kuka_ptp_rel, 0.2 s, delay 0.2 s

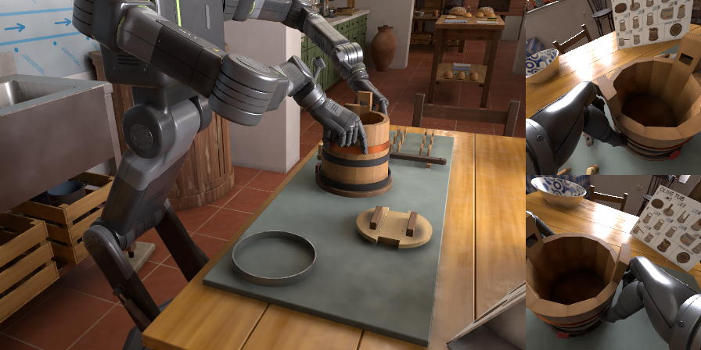R joints 69 10 -98 105 -156 80 -60, 405 111 937, 5 36 -93, 99 -14 0, 57, tips 9 -2 124, 12 95 126, 6 45 62, -10 43 56, -22 42 51. L joints 64 74 -90 112 63 -28 47, 426 261 935, -5 -37 -93, -99 14 0, 58, tips 11 4 125, 12 -95 125, 6 -45 63, -10 -43 56, -22 -42 51. Torso joints 391. Base. Camera 634 -893 1315, -38 83 -41, 91 40 -2

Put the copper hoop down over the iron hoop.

R: GRIP(67.4)
R: SET_thumb({thumb_x 2.1, thumb_y -6.9, thumb_z -1.8})
R: SET_index({index_x 1.5, index_y 6.8, index_z -2.1})
R: SET_middle({middle_x 0.0, middle_y -0.2, middle_z 3.5})
R: SET_ring({ring_x 0.2, ring_y -1.3, ring_z 1.3})
R: SET_little({little_x -0.7, little_y 0.3, little_z 2.0})
L: GRIP(66.0)
L: SET_thumb({thumb_x 1.4, thumb_y 4.6, thumb_z -1.1})
L: SET_index({index_x 1.1, index_y -7.7, index_z -2.0})
L: SET_middle({middle_x 0.0, middle_y 0.5, middle_z 4.1})
L: SET_ring({ring_x 0.1, ring_y 1.2, ring_z 2.5})
